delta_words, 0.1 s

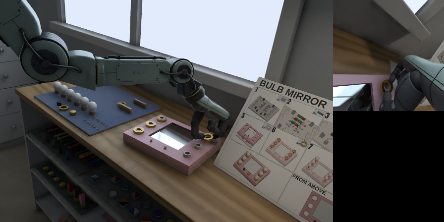R 179 452 768, 4 99 -11, 98 -1 22, 14, tips 22 33 129, 23 80 130, 8 54 76, -14 51 68. Base. Camera 498, 4 43 90, 100 -9 0

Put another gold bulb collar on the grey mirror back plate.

R left 1 down 2 away 4 tipaway 0 close 14t501506497i501494498m500500500r500500500 B500500500
